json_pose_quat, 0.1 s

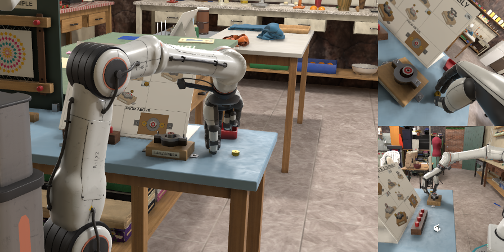R 640 7 827, 1 1 -100, 87 50 1, 18, tips 20 46 177, 34 84 178, 9 86 179, -14 60 81, -31 59 73. Base. Camera -699 -724 1334, 82 50 -29, 53 -85 3
{"arm": {"position": [0.640, 0.007, 0.827], "rotation": [0.001, 0.502, 0.865, 0.004], "gripper": 0.018, "thumb": [0.020, 0.046, 0.177], "index": [0.034, 0.084, 0.178], "middle": [0.009, 0.086, 0.179], "ring": [-0.014, 0.060, 0.081], "little": [-0.031, 0.059, 0.073]}, "base": [0.000, 0.000, 0.000]}

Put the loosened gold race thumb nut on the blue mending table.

{"arm": {"position": [0.638, 0.009, 0.855], "rotation": [0.001, 0.505, 0.863, 0.003], "gripper": 0.033, "thumb": [0.021, 0.036, 0.177], "index": [0.034, 0.095, 0.178], "middle": [0.009, 0.097, 0.179], "ring": [-0.014, 0.060, 0.085], "little": [-0.030, 0.056, 0.077]}}
